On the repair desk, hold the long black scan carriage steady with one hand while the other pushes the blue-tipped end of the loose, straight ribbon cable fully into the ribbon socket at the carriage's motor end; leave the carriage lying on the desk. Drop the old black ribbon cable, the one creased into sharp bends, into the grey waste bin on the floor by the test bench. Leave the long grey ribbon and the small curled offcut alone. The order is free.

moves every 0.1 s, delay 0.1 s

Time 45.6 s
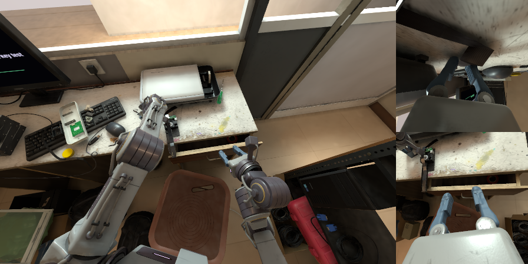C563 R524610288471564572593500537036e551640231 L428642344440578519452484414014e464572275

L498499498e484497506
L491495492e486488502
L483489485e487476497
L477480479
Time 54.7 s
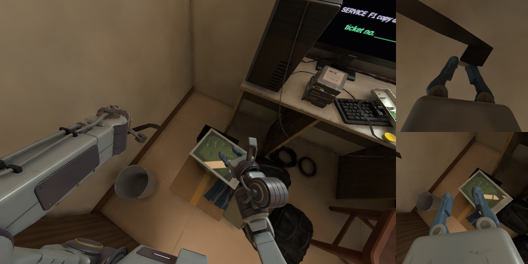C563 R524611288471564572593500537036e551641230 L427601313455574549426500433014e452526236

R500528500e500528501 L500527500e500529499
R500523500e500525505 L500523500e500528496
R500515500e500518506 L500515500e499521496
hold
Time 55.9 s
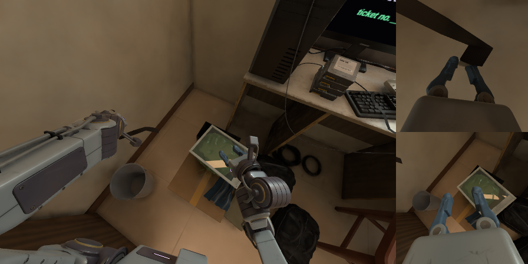C563 R524609288471564572593500537036e551640231 L420608309459577549426504433014e445525236

L459549469498499489500
L459550469498499489500e459507517
L459550469498498489500e467510522
L458550469498498489500e473514526
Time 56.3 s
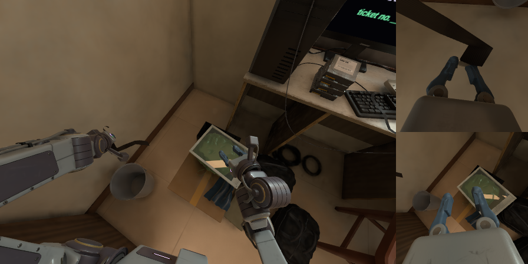C563 R524609288471564572593500537036e551640231 L407623299468583547428511432014e432527241

L458549469498498489500e471519530
L458548469499498490500e466524532
L458547470499498490500e464530534
L460544472499498491500e480541548
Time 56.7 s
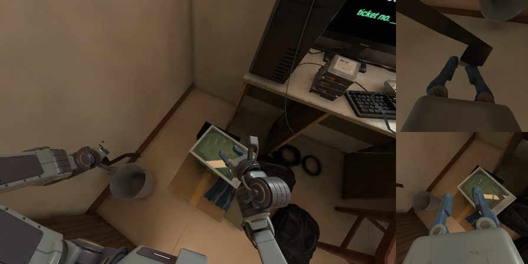C563 R524610288471564572593500537036e551640231 L394639290478587545431518430014e422534251

L464541474499499492500e502560567
L467539477499499492500e512581575
L469542479500500492500e501598567
L469548478500500491500e480599544
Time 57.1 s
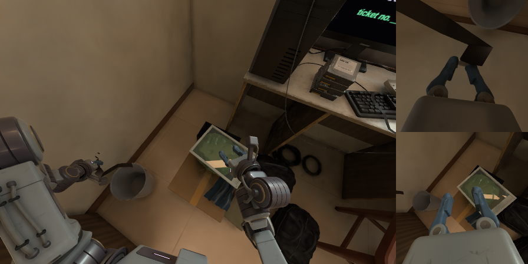C563 R524609288472564572593500537036e551640231 L383652282485589543434523429014e422555271

L469555477499499491500e460584518
L470560476499499491500e449568498
L474563480499499491500
L479565484499499492500
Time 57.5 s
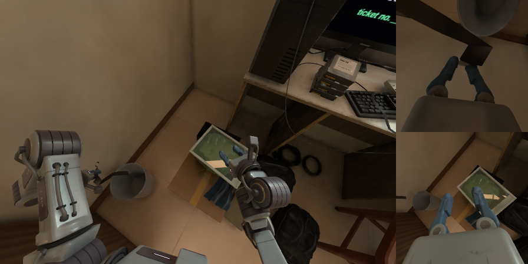C563 R524609288471564572593500537036e551640231 L374670275493591542436528428014e408579275

L484567488499499493500
L488569491500498493500e473557479
L491570493500498494500e484562480
L493571495500498494500e490564477
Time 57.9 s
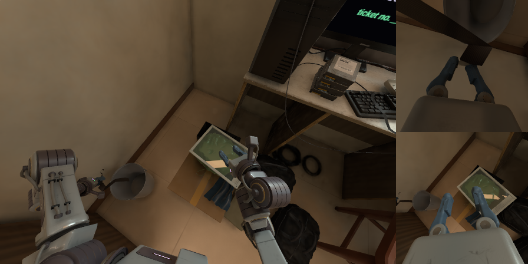C563 R524610288471564572593500537036e551640231 L369691271500591541439532428014e398597268

L495571495499499495500
L495571496499499495500
L495571496499499495500
L495568497500498495500
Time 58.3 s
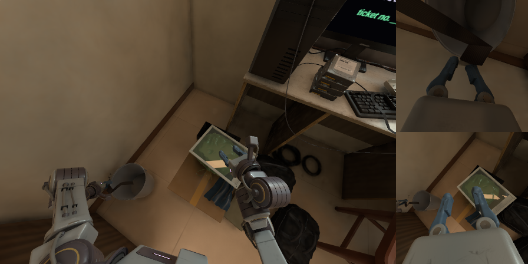C563 R524610288471564572593500537036e551640231 L367714269506592540441535427014e395616258

L495557498500498496500
L497542499
L499524500501498499500
hold
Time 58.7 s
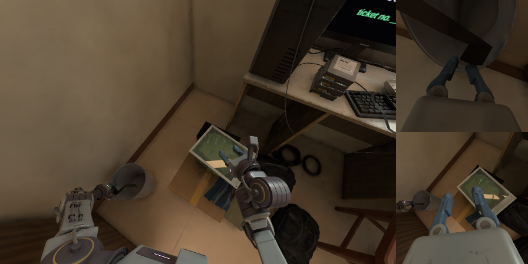C563 R524610288471564572593500537036e551640231 L366729268509592539443536427014e395632239

hold
L500501503
hold
hold
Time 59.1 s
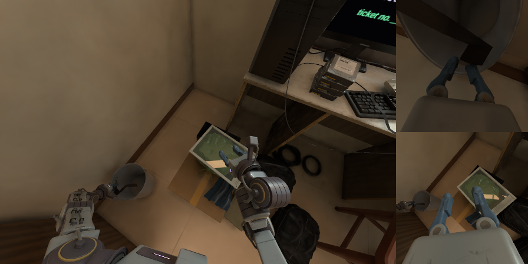C563 R524610288471564572593500537036e551640231 L366730268508591540444537426014e395633236

hold
L501500501500500500534
hold
hold
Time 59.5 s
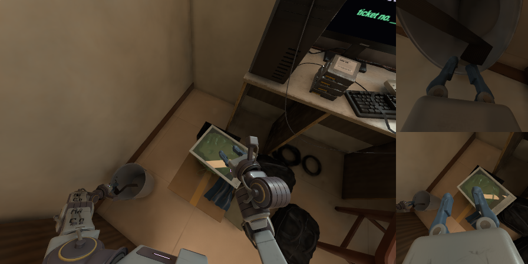C563 R524610288471564572593500537036e551640231 L366730269508591540444537426025e395633237

hold
hold
hold
hold
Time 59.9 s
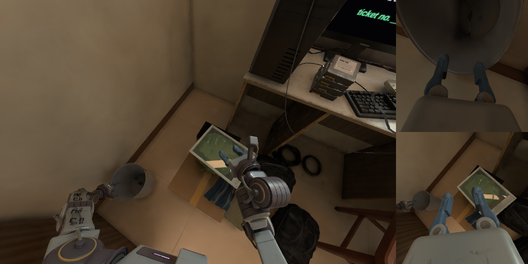C563 R524610288471564572593500537036e551640231 L366730269508591540444537426048e395633237

hold
L498498501500500501500
L500491501499499503500
L503483502499499504500
